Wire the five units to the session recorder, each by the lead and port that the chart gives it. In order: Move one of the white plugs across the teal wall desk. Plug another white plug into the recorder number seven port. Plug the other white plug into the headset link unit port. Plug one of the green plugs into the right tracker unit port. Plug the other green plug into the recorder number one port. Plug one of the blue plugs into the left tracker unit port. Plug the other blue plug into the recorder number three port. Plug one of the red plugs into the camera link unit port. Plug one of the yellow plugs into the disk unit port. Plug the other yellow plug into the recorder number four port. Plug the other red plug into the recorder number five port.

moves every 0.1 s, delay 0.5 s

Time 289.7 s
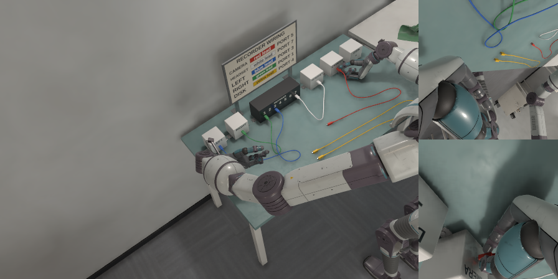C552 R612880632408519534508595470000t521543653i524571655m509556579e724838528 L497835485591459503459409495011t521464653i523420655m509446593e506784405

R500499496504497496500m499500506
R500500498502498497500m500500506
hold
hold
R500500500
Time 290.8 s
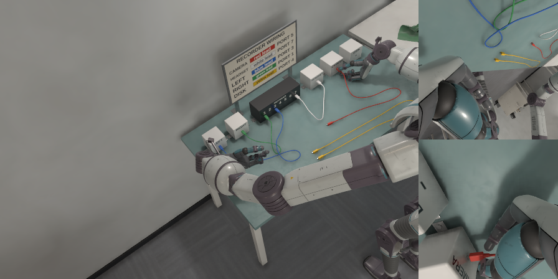C552 R613880628409528529524596483006t522539653i523577655m509554593e728836529 L497835485591459503459409495011t521464653i523420655m509446593e506784405

R500500501499500502500t500503500i501495500
R499500501i501496499
Rt502508497i502491496m500500497
Rt502514495i502485494m500499496
Rt502516495i503483494m500500496
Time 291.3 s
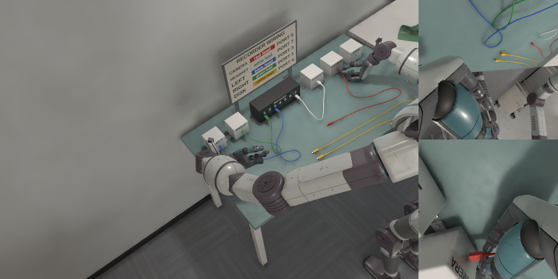C552 R612881628407525529520596481000t522543653i524570655m509554593e727837528 L497835485591459503459409495011t521464653i523420655m509446593e506784405

Rt502513496i502486495m500500496
Rt502511497i502488496m500500496
R500500502t502514496i502485495m500500496
R501500503t502512496i502487495m500500496
R502499505t503514496i503485494m500500496
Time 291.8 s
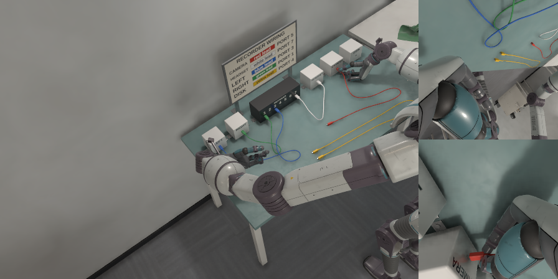C552 R612880628407524528518596480000t521545652i525567655m509554590e727837528 L497835485591459503459409495011t521464653i523420655m509446593e506784405

R502498506t503516495i503483493m500500496
R501498507i503483494m500501497
R499498507m500501498
R498498507m500501499
R496499508500501501500
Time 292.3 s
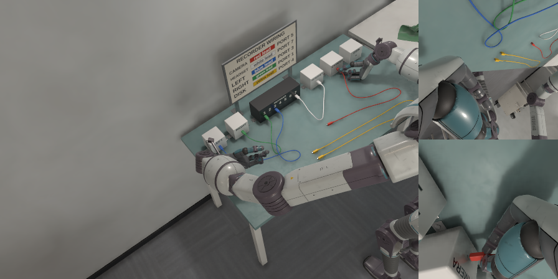C552 R612881628407524528518596480000t520545653i525567655m509554584e727837528 L497835485591459503459409495011t521464653i523420655m509446593e506784405

R495499509
hold
R495498506
hold
hold
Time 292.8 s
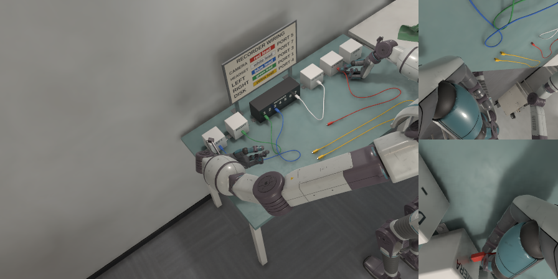C552 R614880630407524528519596479000t519548652i524569656m509555579e727836529 L497835485591459503460409495011t521464653i523420655m509446593e506784405

Rt508516495i504476491
R495498506500500501500t509524491i506468486
R495498507t509525490i506466485
R495498507500500501500t509525490i506466484
R494498507
R494498507
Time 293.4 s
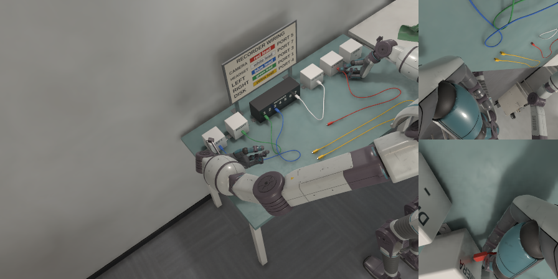C552 R613880631407523528518596479000t516549651i525570656m509556579e726836530 L497835485591459503460409495011t521464653i523420655m509446593e506784405

R494498507
hold
hold
R494499507499501504500
R494498507498501505500
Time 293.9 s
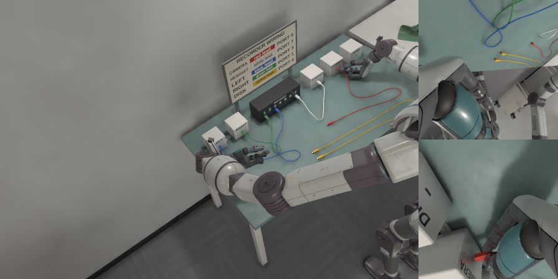C552 R613880631407523527517596478000t515551651i525570656m509556579e726836530 L497834484591459503460409494011t521464653i523420655m509446593e506784405

R493497506502500499500e498497506
R492495506507500492500
R493496506504501495500
R493497507500501503500
hold
R494497507500500502500
hold
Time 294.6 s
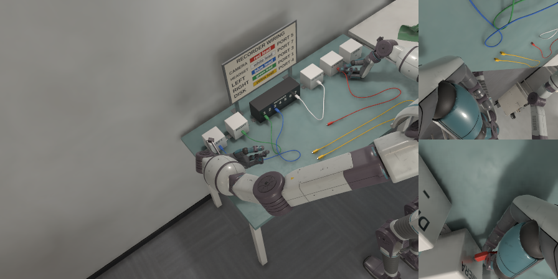C552 R613880631407523527517596478000t514551650i525571656m509556579e726835531 L497835485591459503460409495011t521464653i523420655m509446593e506784405

hold
R493497506
hold
hold
R493496506498501499500
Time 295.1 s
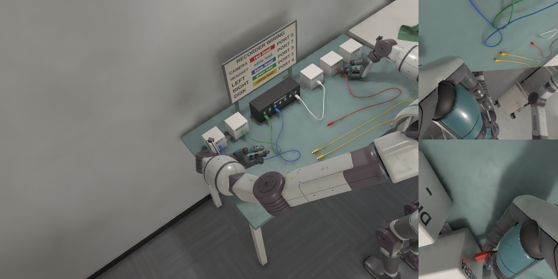C552 R613880631407523527517596477000t514552650i525571656m509556579e726835531 L497834485591459503460409495011t521464653i523420655m509446593e506784405

R493496507494501496500
R492495507492500495500
R492496507493500495500
R492497507496500497500
hold
hold
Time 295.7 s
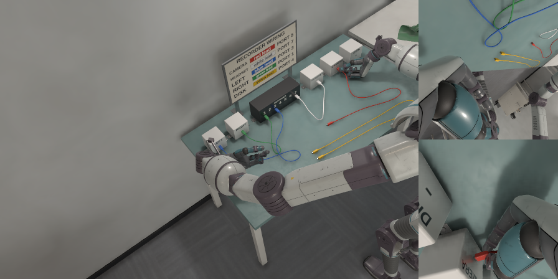C552 R613880631407526527519595474000t514552650i525571656m509556579e726835532 L497834485591459503460409495011t521464653i523420655m509446593e506784405

hold
hold
hold
R492497505
R491497505
